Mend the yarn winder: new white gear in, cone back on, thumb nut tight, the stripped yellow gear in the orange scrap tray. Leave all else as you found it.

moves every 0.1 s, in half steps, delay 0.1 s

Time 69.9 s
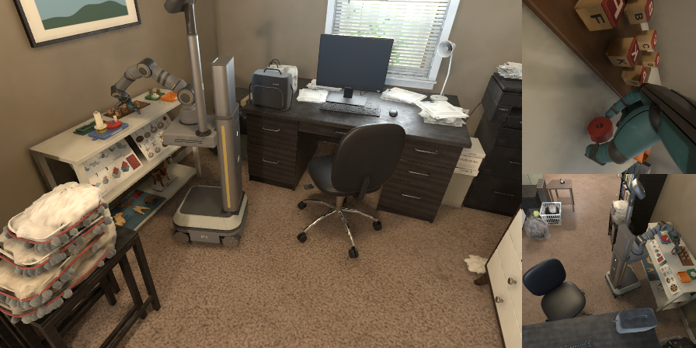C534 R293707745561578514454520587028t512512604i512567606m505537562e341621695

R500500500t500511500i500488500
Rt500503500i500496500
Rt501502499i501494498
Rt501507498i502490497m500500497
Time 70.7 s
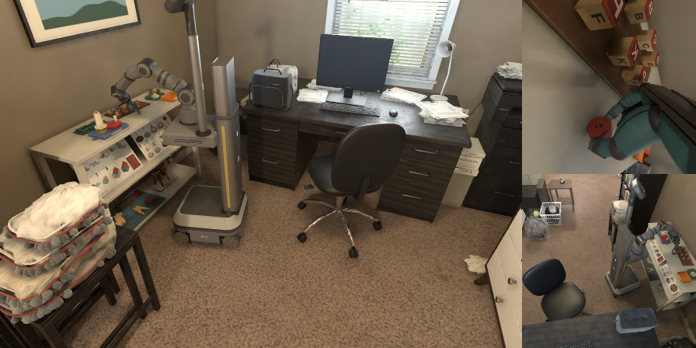C534 R293707745561578514454520587016t512519605i513557605m505537560e341621695

R502482502487504516500t501509498i501491498m500500497
R505478505477508532500
R507480507469512546500m500500498
R507480507464516561500
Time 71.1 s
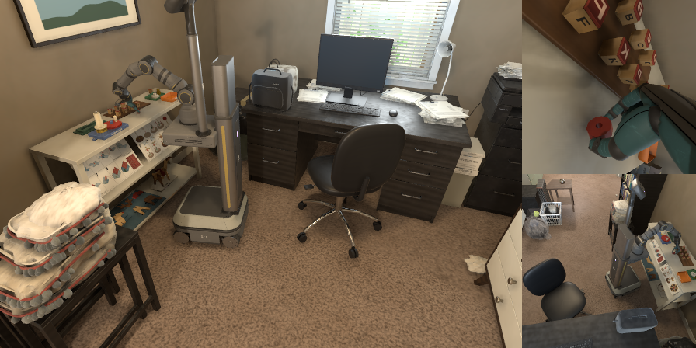C534 R293705745554584507454522586015t513519604i513557605m505537556e344617696

R509482507463520567500m500500498
R511482506466524573500
R511486506470528574500
R513488504474532575500m500501498
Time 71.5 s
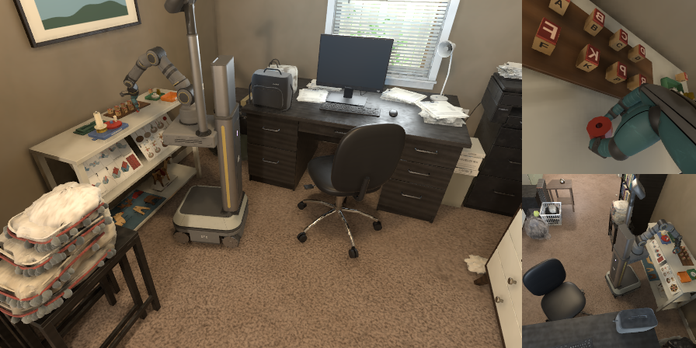C534 R293702745517597483455523586015t513519604i513557605m505537554e357606702

R513492504478536575500
R512500502484540574500
R512510502490544571500
R510516498497544565500
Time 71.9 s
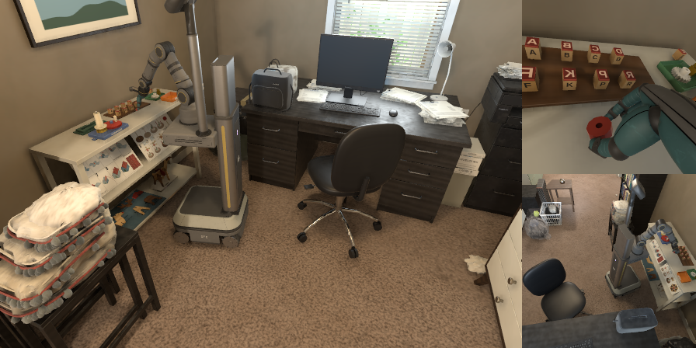C534 R294701746467590471465517592016t513519604i513557605m505538552e368600705

R508518499502544559500
R506518497508538549500
R504518497511534539500
R504516497511526529500
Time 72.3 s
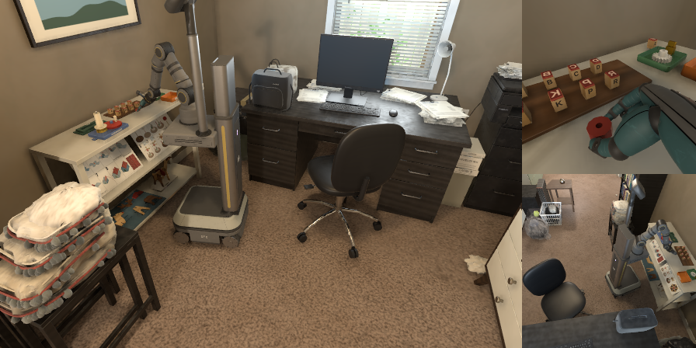C534 R295703746431571485486507599016t513519604i513557605m505538552e365602706

R502514498510520521500
R502508500506512511500
hold
hold
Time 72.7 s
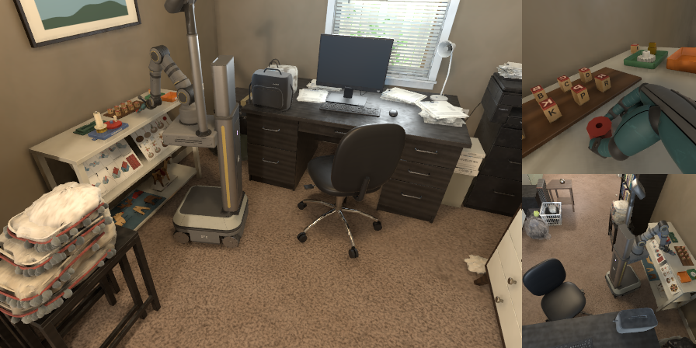C534 R295705746420560499499500600016t513519604i513557605m505538552e358606706

R498500500
hold
R498502500
R500508500
R500516500
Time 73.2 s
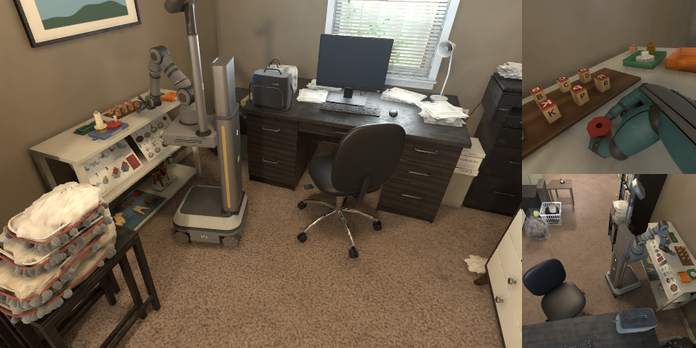C534 R295706746420560500500500600016t513519604i513557605m505538552e358606706

R500520500
R498518500
R500512500
R500506500
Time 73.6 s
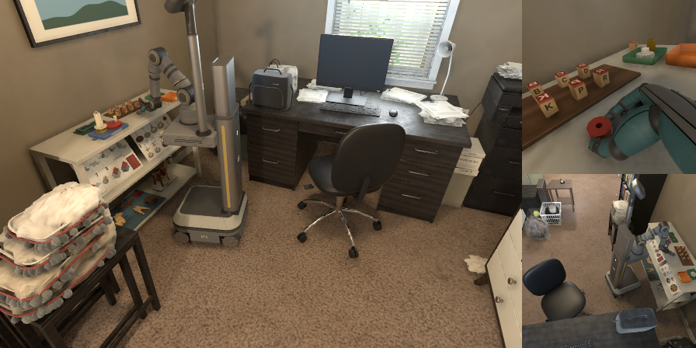C534 R295709746420560500500500600016t513519604i513557605m505538552e356608707

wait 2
Rt500507499i501493499
Rt500502500i500498500
Rt500499500i500501500
R498498502t500499500
R498492500t500498500i500502500
R496484501t500498500i500502500
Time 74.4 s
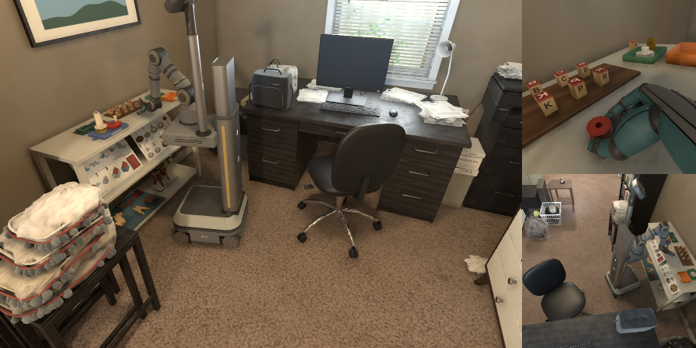C534 R295709746420560500500500600019t513517605i513559606m505538552e355609707

R496472501t500495500i500507500m500500502
R494458499t500492500i500509500m500499505
R490430491500496500500t500494500m500498506
R484404476500492500500m500499506
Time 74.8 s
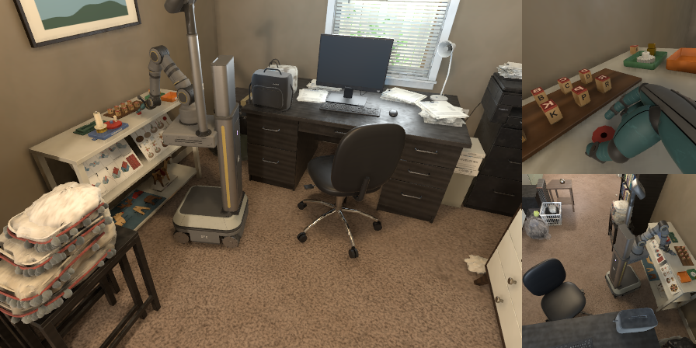C534 R294704746420560500500500600028t513512605i513567606m505537556e358606706

R477390445500488498500m500500505
R471394414500484498500
R468414386501480496500m500500502
R468434370501476496500
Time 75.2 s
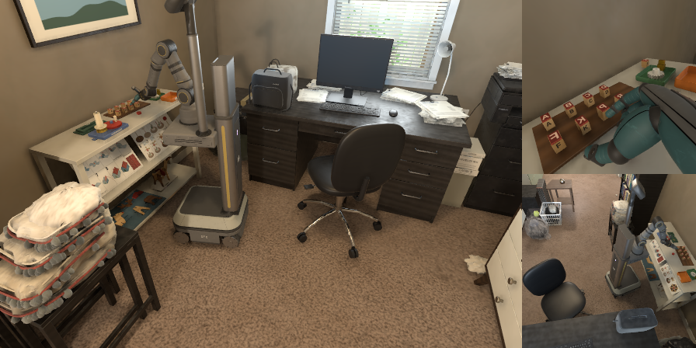C534 R290685735421561494492500600031t513510605i513569606m505537561e372597697

R466452362501474496500
R468462357499474496500
R467466355499476496500
R468468357501476496500
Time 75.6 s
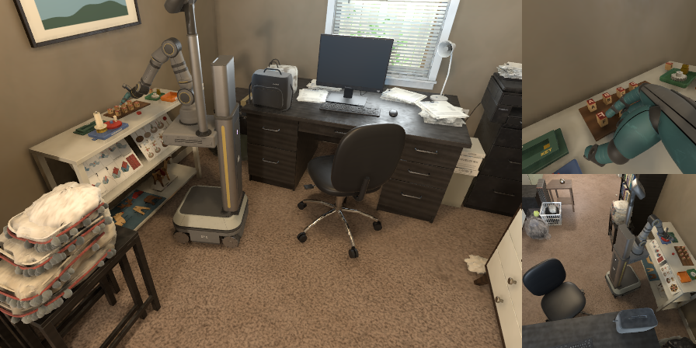C534 R284677710425563482477500597031t513509605i513569606m505536562e381593689

R469470363501478496500
R473472375501482496500
R476478393499486496500
R475484411500490498500
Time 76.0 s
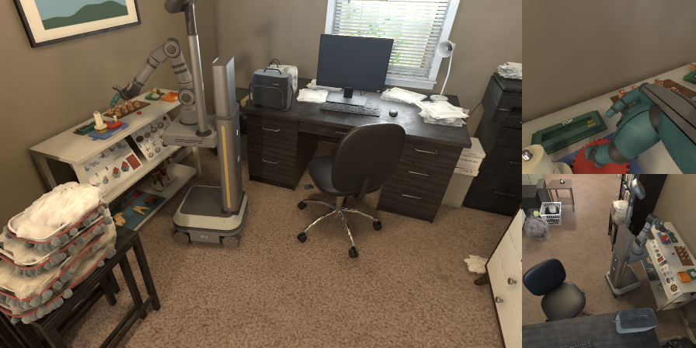C534 R279671685429565474465500594031t513509605i513569606m505536562e382593686

R473494436500492500500
R474500456
R482502479
R490500491
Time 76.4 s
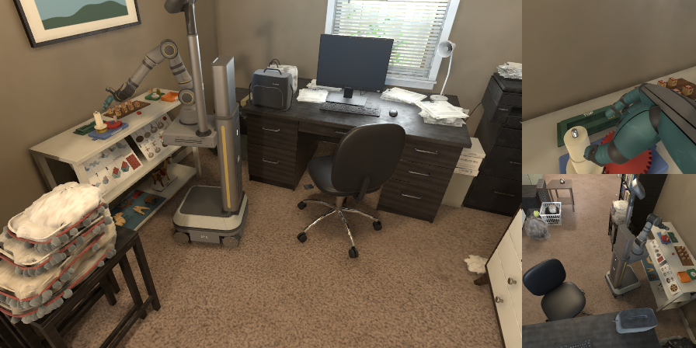C534 R275670674430566471461500592031t513509605i513569606m505536562e378594684

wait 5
R498498502
hold
hold
hold
R489512496
R478524492
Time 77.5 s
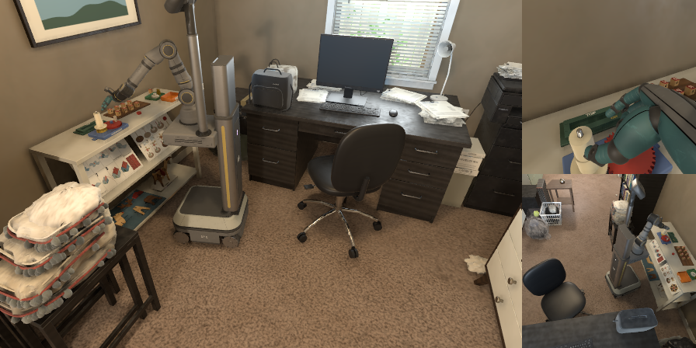C534 R274670673430566471461500592031t513509605i513569606m505536562e377594684

R467536487
R465538486
R469534487
R476526490
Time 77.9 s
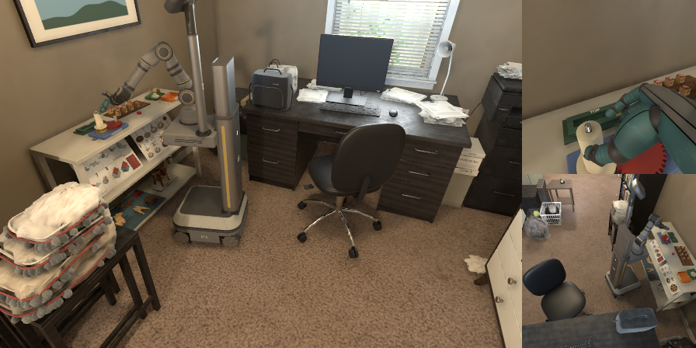C534 R270675671430566471461500592031t513509605i513569606m505536562e370597683

R485516496
hold
hold
hold
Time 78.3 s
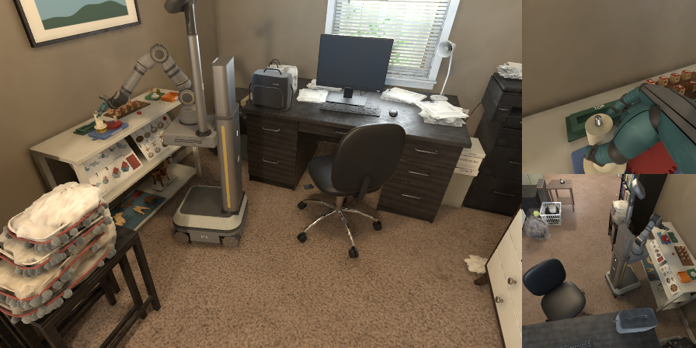C534 R266679670430566471461500592031t513509605i513569606m505536562e365599683

R500498500t500503500i500498500
R500498500500498498500t500509500i500493500
Rt500512500i500488500
R500500502500500500500t500511500i500487500
Rt500504500i500493500
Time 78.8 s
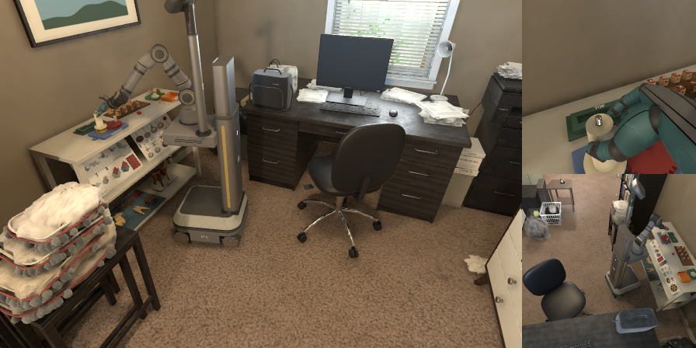C534 R266679669431566470460500592020t513517605i513562606m505536562e365599683

Rt500502499i501495498
Rt500506498i501492497m500500498
Rt500508498i501491498m500500497
Rt500509498i501491498
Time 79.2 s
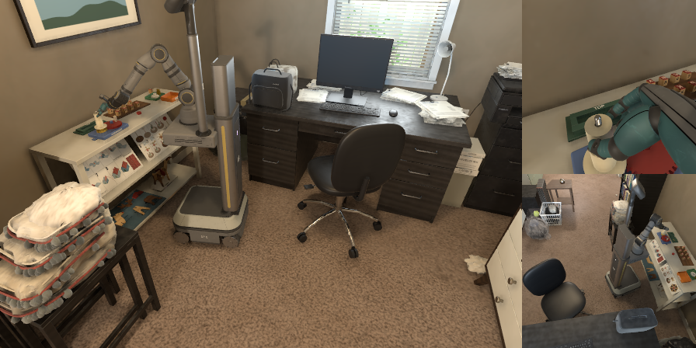C534 R266679670431566471461500592017t513518604i513559605m505536561e365599683

Rm500500497
hold
R498494500m500500497
R500476500
R500454500
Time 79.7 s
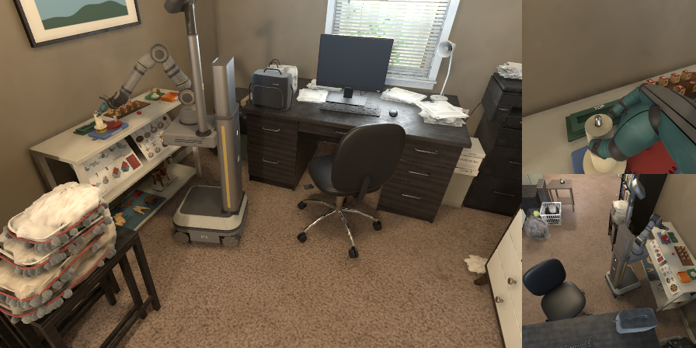C534 R266679670431566471461500592017t512518604i513559605m505537557e365599683

R500432500t501508499m500500498
R500418500
R500412502
R500410502m500501498
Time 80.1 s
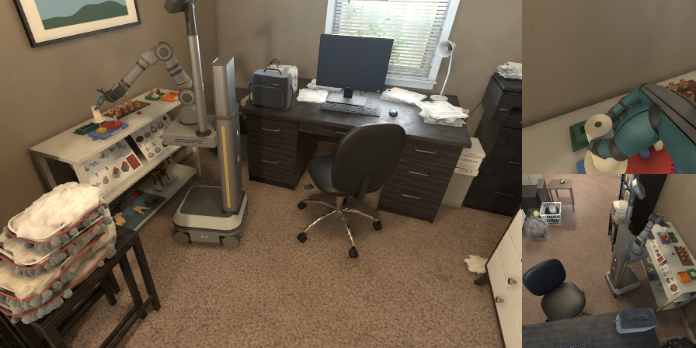C534 R266667669431566471461500592017t512518604i513559605m505537555e371596683

R498406500
R494414491500498500500
R480456457500494500500
R464506421500490500500
